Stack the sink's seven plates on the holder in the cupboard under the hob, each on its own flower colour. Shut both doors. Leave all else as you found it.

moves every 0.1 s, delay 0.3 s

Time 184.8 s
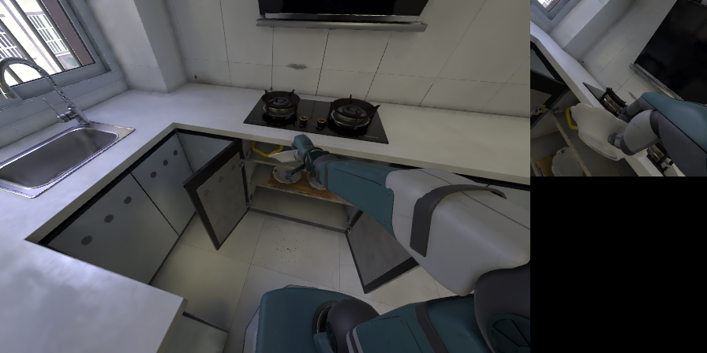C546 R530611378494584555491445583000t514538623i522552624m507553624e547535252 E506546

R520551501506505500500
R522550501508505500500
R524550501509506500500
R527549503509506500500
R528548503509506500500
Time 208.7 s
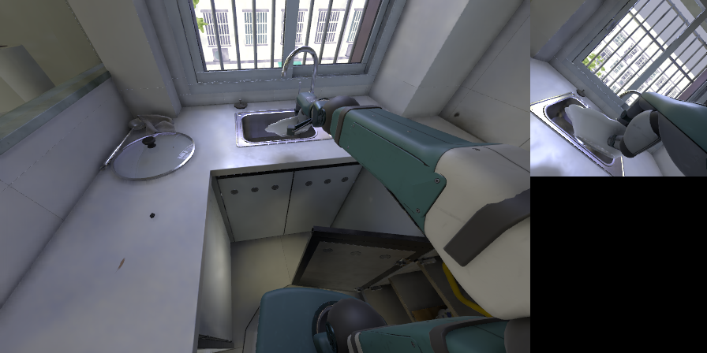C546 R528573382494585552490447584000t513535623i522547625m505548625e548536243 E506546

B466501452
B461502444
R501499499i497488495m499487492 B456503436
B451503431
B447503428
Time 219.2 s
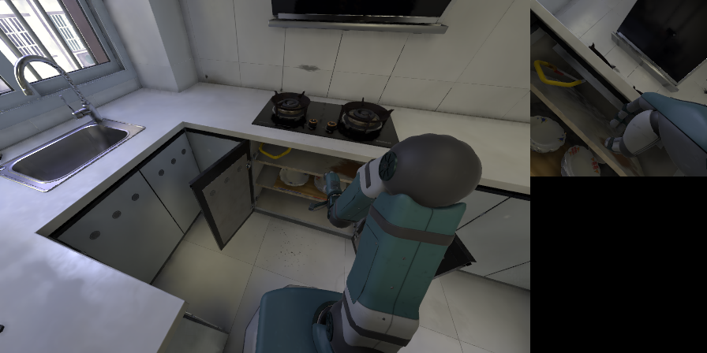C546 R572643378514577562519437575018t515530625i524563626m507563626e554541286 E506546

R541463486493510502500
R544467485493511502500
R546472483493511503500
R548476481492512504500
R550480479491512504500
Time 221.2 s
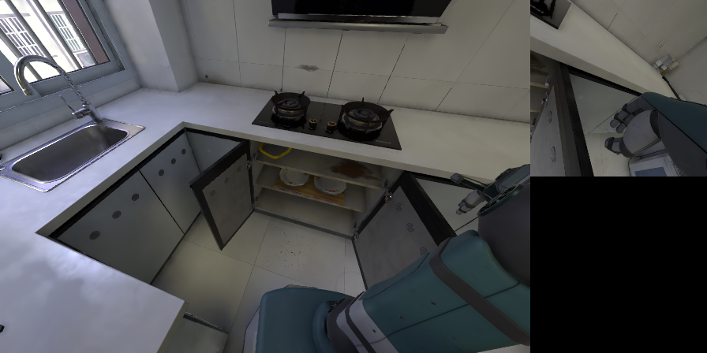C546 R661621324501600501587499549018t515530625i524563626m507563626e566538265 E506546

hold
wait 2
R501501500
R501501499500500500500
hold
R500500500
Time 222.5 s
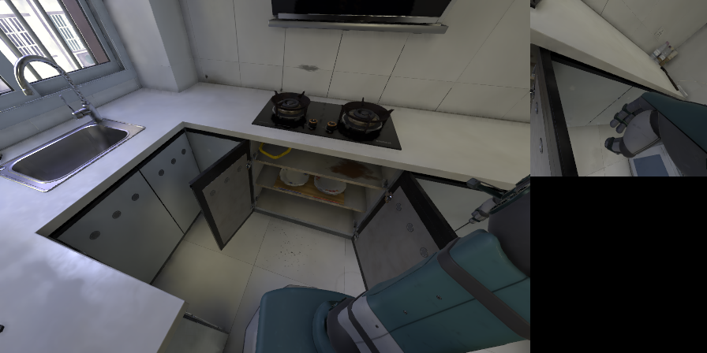C546 R664624321499600500589501546018t515530625i524563626m507563626e569538266 E506546

R477522502499497502500
R472511503499496501500
R468504504500496500500
R465503505501496499500
R463502506501494498500
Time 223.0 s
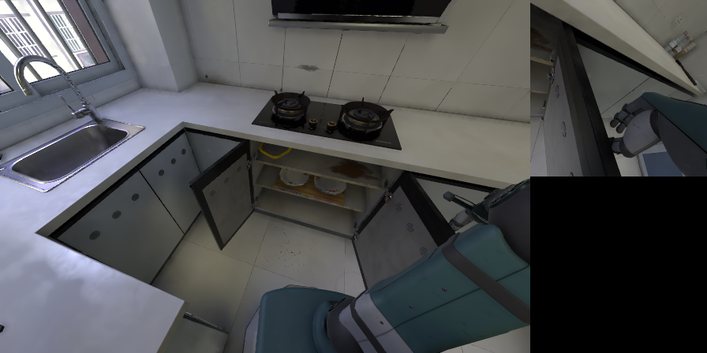C546 R655639322493600495586508550017t514531624i524563626m507563626e570539268 E506546

R459502509502493498500
R456501512502492497500
R455501515503490496500
R455501520504489496500
R455502524504488496500
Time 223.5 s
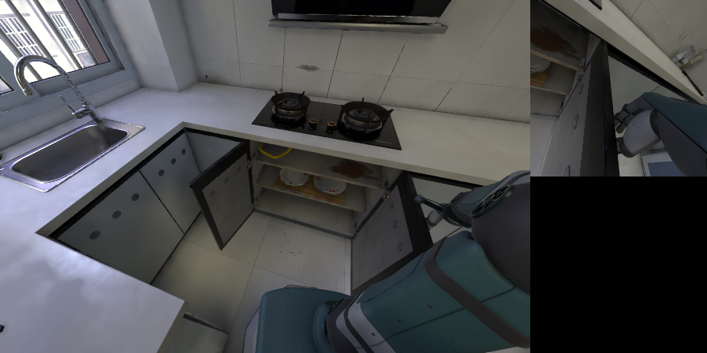C546 R636640325497600498580504560018t515531624i524563626m507563626e558536263 E506546

R456502528505487496500
R457502532507487495500
R459503536508486494500
R462504538510486493500
R466505540511487493500
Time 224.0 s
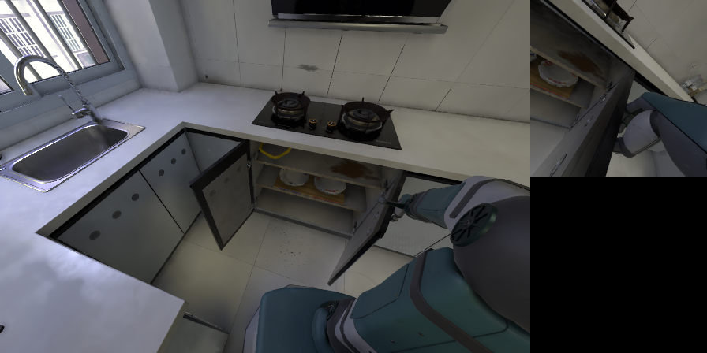C546 R614641338506600506565491576018t515531625i524564626m507563626e550535259 E506546

R470504541512489494500
R475504540512490494500
R479504539512491494500
R483504539512493495500
R486503539511494496500
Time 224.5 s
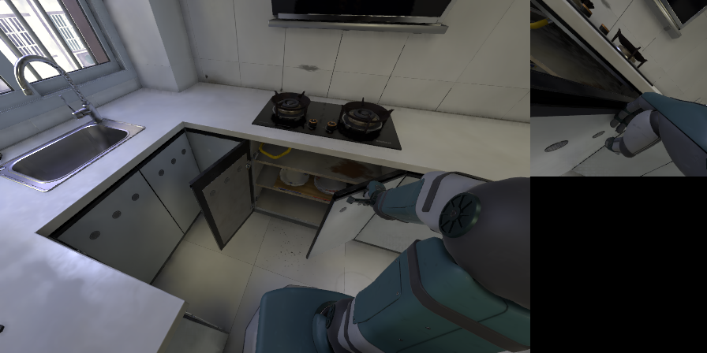C546 R599643358515595527545469584018t515530625i524563626m507563626e553536266 E506546

R490502534509495496500
R493501529508496497500
R496501526508497498500
R497501525507498498500
R498501525506498498500
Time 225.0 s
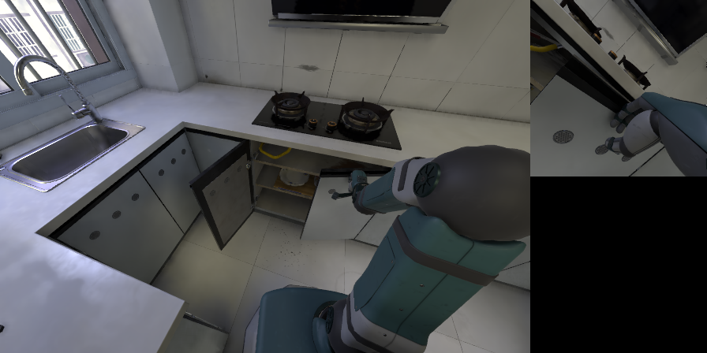C546 R593644377519588544533452581018t515530625i524563626m507563626e558540281 E506546

R497500524506498498500
R492497519505497498500m500501500
R486491510504496498500
R475482496502495499500
R465475483499494500500
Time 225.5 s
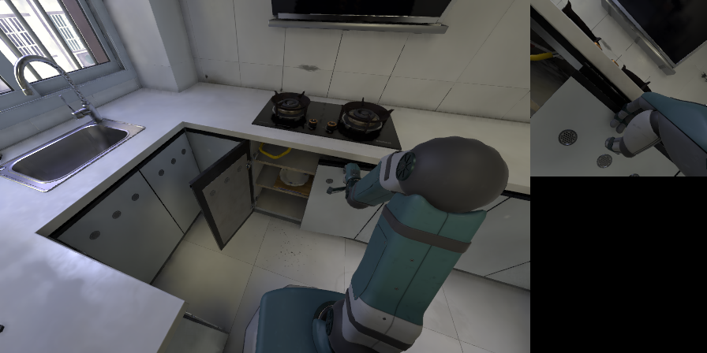C546 R591644389519582554528442577018t515530625i524563626m507563626e560544291 E506546

R460471477498493501500
R459471478497493501500
R456472485496491501500
R452473493496490501500
R449476501495489501500
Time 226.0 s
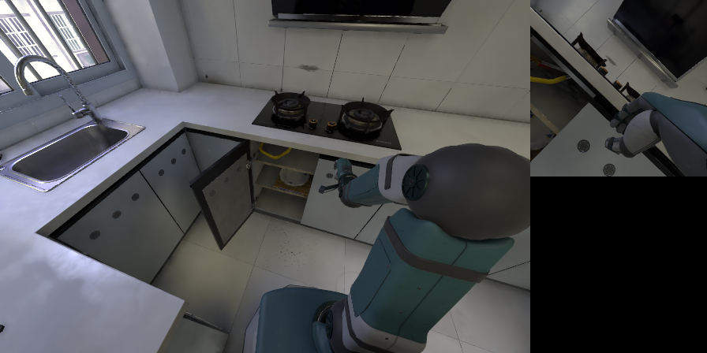C546 R574632382514582556519443580018t515530625i524563626m507564625e552537274 E506546

R448478506495488501500
R447480509495488501500
R446482511495488501500
R445484512495488501500
R444485512494488500500
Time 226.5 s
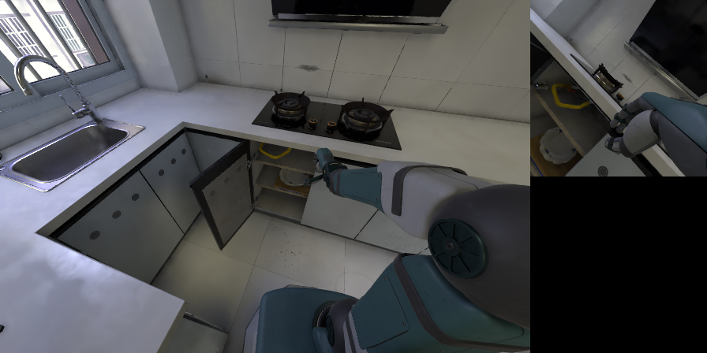C546 R549619382503586550503450586018t515530625i524563626m507564625e547535261 E506546

R444486510494488500500
R443486509495488500500
R443488508495489500500
R443491507495489500500
R442493506494489499500
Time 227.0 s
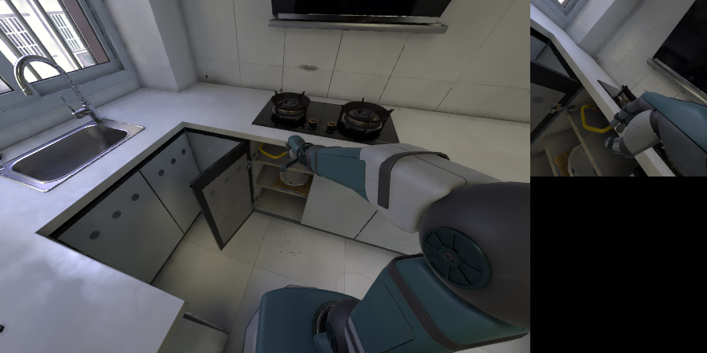C546 R521612388494591541485458590018t515530625i524563626m507564625e545535263 E506546

R441495506494489498500
R441497506494489498500
R442500505494490498500
R442503505493491498500
R442506506493491498500
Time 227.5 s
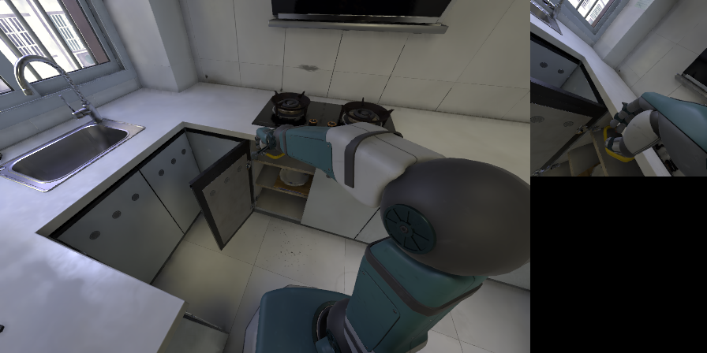C546 R492608391490595530466468589018t515530625i524563626m507564625e540537273 E506546

R442509506493491497500
R443512506493492497500
R444513506493492497500
R444514505494493496500
R444514503494493496500
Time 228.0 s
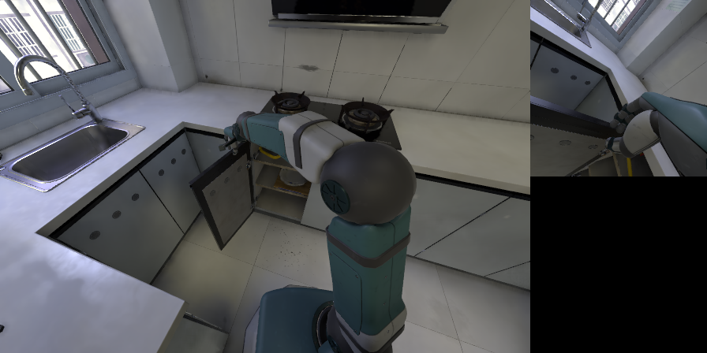C546 R463612394492598515451482585018t515530625i524563626m507564625e528544288 E506546

R448513501494493496500
R467508500
R487503499
hold
hold
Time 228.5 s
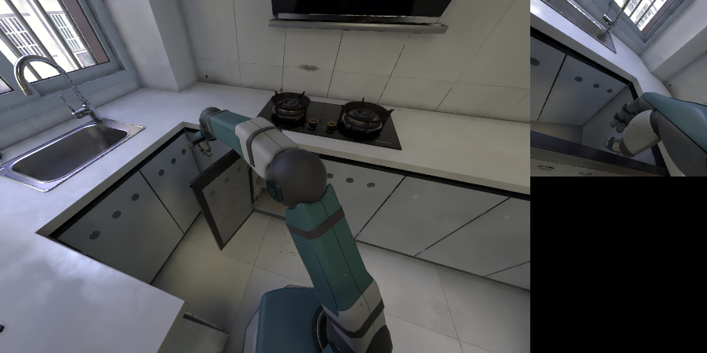C546 R438619395498600504440495580018t515530625i524563626m507564625e513558301 E506546

R500500500500500500500
hold
R490505500499499499500
R471513499496496497500
R465526498494495495500
R478537498494497495500
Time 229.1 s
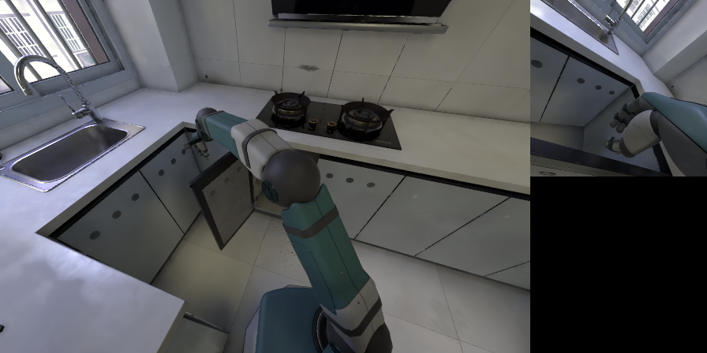C546 R437619395497600504440495580018t515530625i524563626m507564625e511559302 E506546

R496539496495499496500
R509533492497501497500
R518523488498501499500
R525512484499502500500
R527505483500502500500
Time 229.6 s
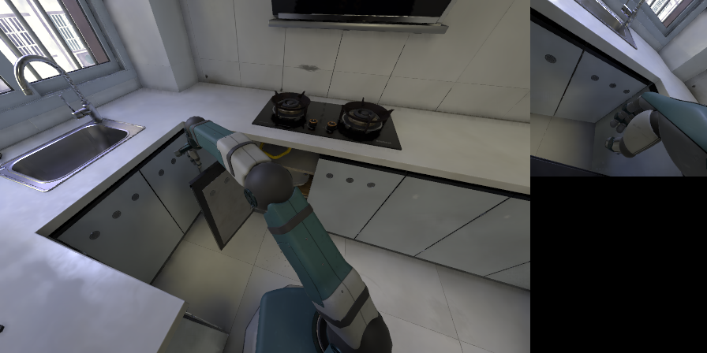C546 R428635393505600495436507577018t515530625i524563626m507564625e503570308 E506546

R529503483500502500500
R531502484501502501500
R536502483502503501500
R541501483502504502500
R543500484503505502500
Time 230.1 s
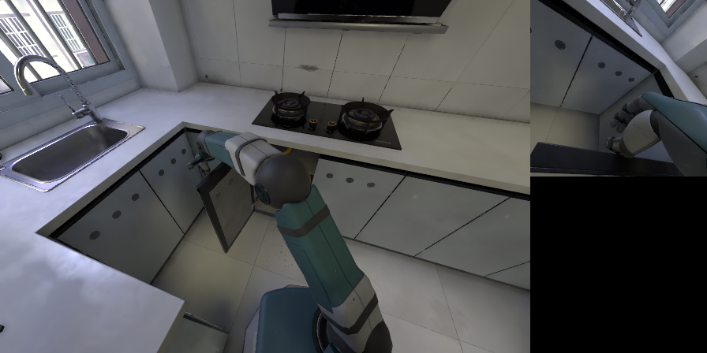C546 R441640385505600494439508579018t515531624i524563626m507564625e512557300 E506546

R546500486504505502500
R548501489504506502500
R550501492504507503500
R551502496505508503500
R553502499506509503500
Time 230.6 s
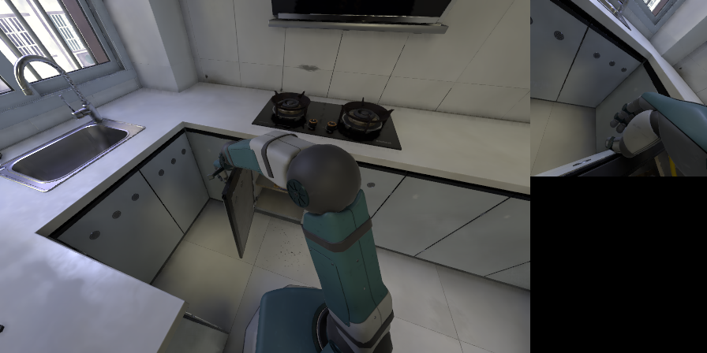C546 R463641377500600500445500584018t515531624i524563626m507564625e525545289 E506546

R553503503507510503500
R552503507509510504500
R552504511510511504500
R550504514511511503500
R547504516511510503500
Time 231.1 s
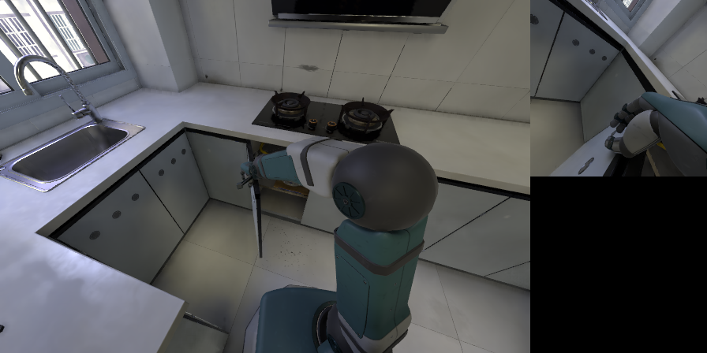C546 R488642376495599511460487591018t515531625i524563626m507564625e536540281 E506546

R543504518512509503500
R540504520511509502500
R538503522511508502500
R535503524511508502500
R531502523509507501500
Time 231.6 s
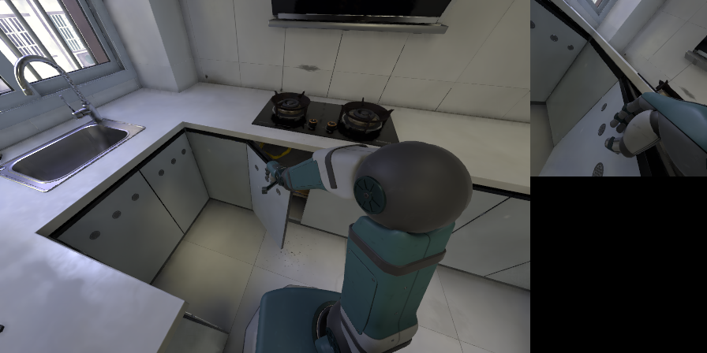C546 R512643385492594533478467592018t515530625i524563626m507564625e540540283 E506546

R525501520508505501500
R520501518507504501500
R519502518506504500500
R518501519506504500500
R517500519506504500500
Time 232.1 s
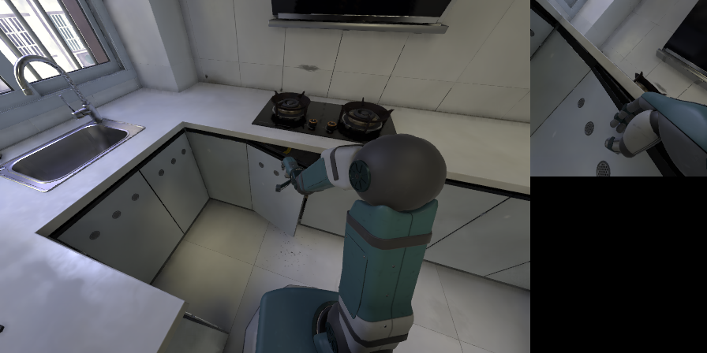C546 R527644396494587548490451587018t515530625i524563626m507564625e543544292 E506546

R517500519506503501500
R517501518506503500500
R514501514505503500500
R507500507
R503499502
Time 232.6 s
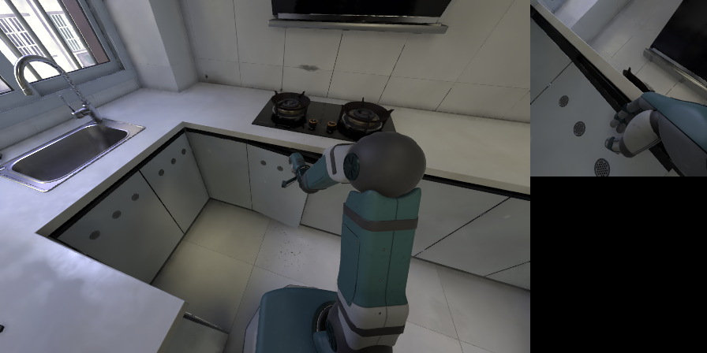C546 R536644407497582557496443582018t515530625i524563626m507563625e545548300 E506546

hold
hold
R500490481499500500500t500489500i500511500m500511500
R499481463t500477500i500522500m500522500
R499475453499500500500t500467500i500532500m500532500
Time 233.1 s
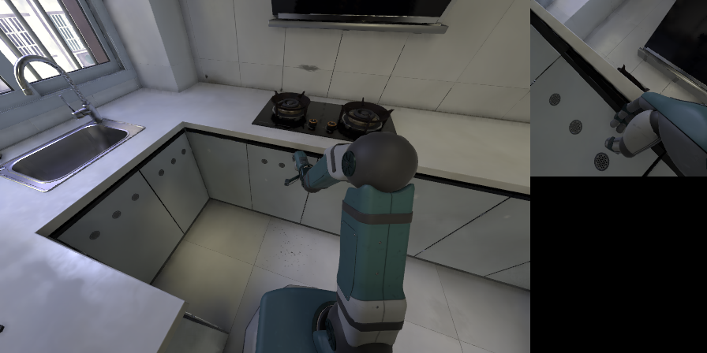C546 R539644409498580560498440580018t515530625i524563626m507563625e545549302 E506546

R500477454498500500500t501471499i500529499m500531500
R500476454498500500500t500479498m500522499
R500478457t500488498i500509499
R500487472i500505499
R500495489499500500500
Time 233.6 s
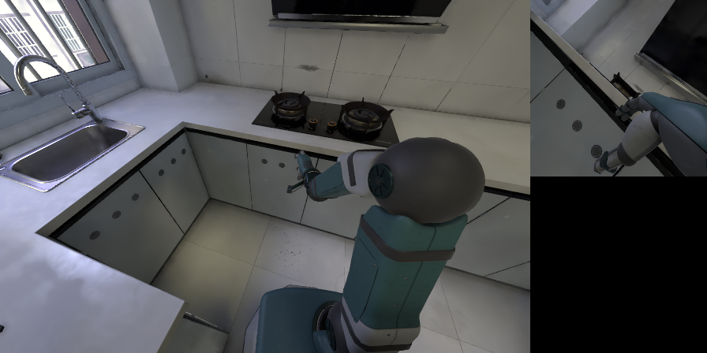C546 R538633388498581559497441581094t516493624i524601625m507603626e546538279 E506546

hold
hold
hold
hold
hold
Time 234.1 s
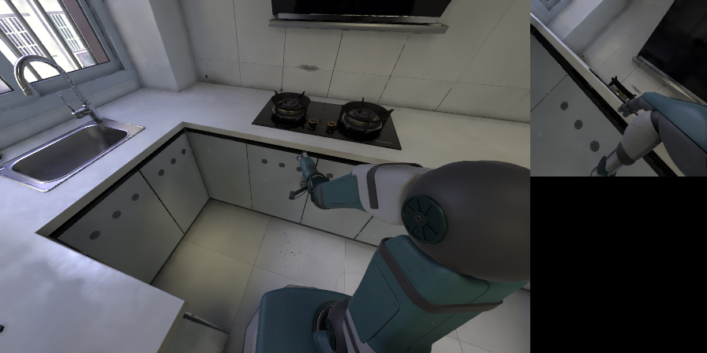C546 R538630381498582558497442582096t515488623i524606624m507606625e546536270 E506546

hold
hold
hold
hold
hold
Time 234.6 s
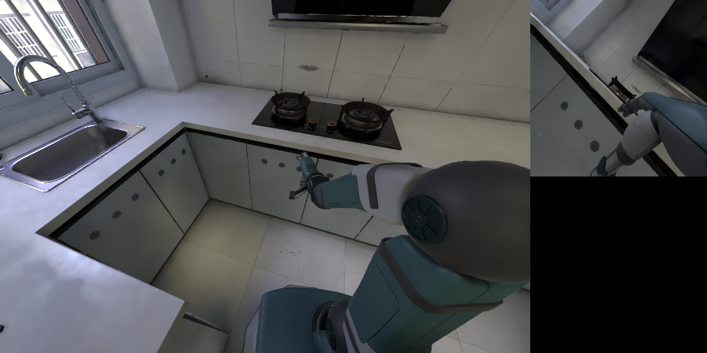C546 R538630381498582558497442582096t515488623i524606624m507606625e546536270 E506546

hold
hold
hold
hold
hold
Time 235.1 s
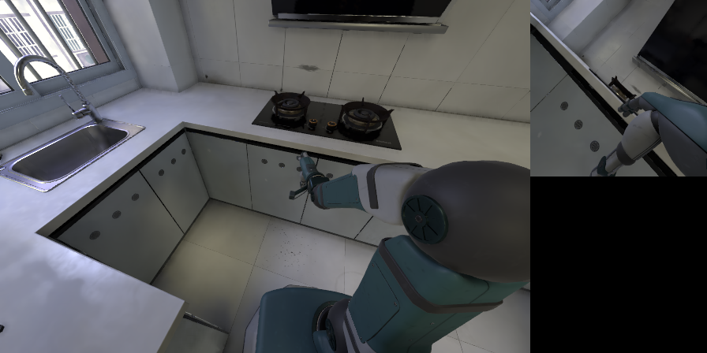C546 R538630381498582558497442582096t515488623i524606624m507606625e546536270 E506546

done
